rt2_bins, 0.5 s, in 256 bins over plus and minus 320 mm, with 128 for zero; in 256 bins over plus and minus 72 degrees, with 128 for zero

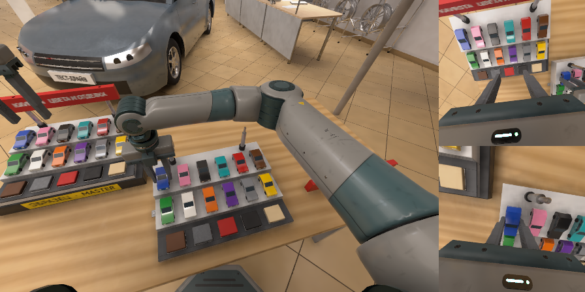R 441 196 95, 0 0 -100, 26 -96 0, 37. L 504 519 304, 0 0 -100, 26 -97 0, 64. Base. Head 0 48. Camera 134 4 596, 67 0 -75, 0 -100 0

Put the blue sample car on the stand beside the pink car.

0 129 128 126 128 128 127 200 128 128 128 128 128 128 128 128 128 128 128 128
